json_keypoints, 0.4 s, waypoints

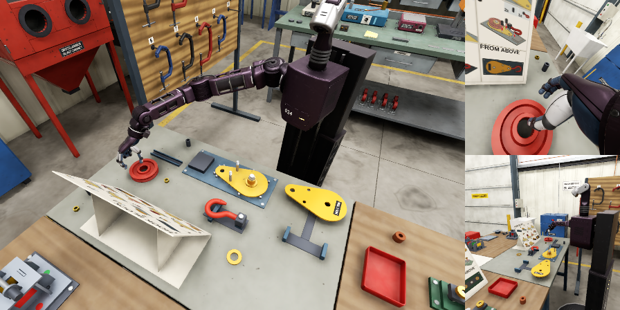R 660 -375 67, 6 28 -96, 94 -34 -4, 49, tips 13 9 104, 20 70 105, 5 70 105, -8 34 55, -18 33 50. Base. Camera 844 371 787, -50 -50 -71, -72 70 2
{"arm": {"points": [652.8, -407.9, 181.8, 627.6, -363.0, 68.1, 692.2, -386.4, 65.4], "thumb": [12.7, 8.6, 104.4], "index": [20.3, 70.0, 105.1], "middle": [5.1, 70.0, 105.2], "ring": [-8.0, 34.1, 55.1], "little": [-17.9, 33.0, 50.1]}, "base": [0.0, 0.0, 0.000]}

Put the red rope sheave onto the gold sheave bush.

{"arm": {"points": [657.3, -407.6, 129.7, 632.1, -363.3, 15.6, 697.2, -387.0, 13.1], "thumb": [12.5, 8.3, 104.4], "index": [20.3, 70.1, 105.1], "middle": [5.1, 70.1, 105.1], "little": [-17.8, 33.0, 50.2]}}
